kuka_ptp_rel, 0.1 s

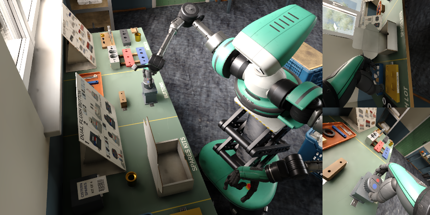R joints 2 118 11 119 86 -101 140, 433 -440 128, 0 -2 -100, -28 -96 1, 55, tips 14 11 124, 24 80 125, 5 81 126, -10 43 56, -22 42 51. L joints 108 95 -82 124 104 -42 -56, 535 297 178, 58 9 -81, -32 94 -13, 34, tips 15 -13 125, 15 -81 126, 6 -43 74, -10 -40 66, -21 -39 60. Torso joints 116. Base. Camera 1009 541 1047, -40 -59 -70, -83 55 0

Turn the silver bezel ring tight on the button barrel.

R: PTP_REL {A1 -0.12, A2 0.05, A3 0.06, A4 -0.06, A5 0.02, A6 0.04, A7 -0.01}
R: GRIP(61.5)
R: SET_thumb({thumb_x -0.2, thumb_y -2.3, thumb_z 0.0})
R: SET_index({index_x 0.0, index_y 3.1, index_z 0.0})
R: SET_middle({middle_x 0.0, middle_y 3.2, middle_z 0.3})
R: SET_ring({ring_x 0.2, ring_y 0.7, ring_z 1.5})
L: PTP_REL {A1 -0.02, A2 -0.06, A3 -0.02, A4 -0.06, A5 -0.01, A6 0.01, A7 -0.01}
L: GRIP(34.0)
